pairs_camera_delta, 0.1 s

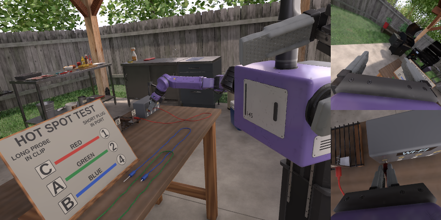R -90 -12 1472, -42 75 51, 43 -33 84, 12. L 101 -30 194, -94 34 -5, -26 -62 74, 94. Base. Camera 515, -9 -94 -32

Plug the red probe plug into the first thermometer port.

R: position x=-1 y=+1 z=+4 rotation rx=+0.4 ry=+0.0 rz=+0.3 grip=-12 | L: position x=-1 y=+0 z=+1 | base forward=+0 left=+0 turn_left=+0.0
